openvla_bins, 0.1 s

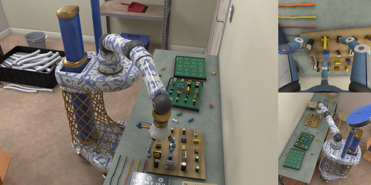R 86 244 1104, -1 79 61, 69 -44 58, 97, tips 0 -61 147, 47 27 147, -47 27 147. Base. Camera 940, 0 -79 -61

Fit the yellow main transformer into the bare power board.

128 129 128 128 129 129 140 128 130 128 125 126 128 131 126 128 128 128 128
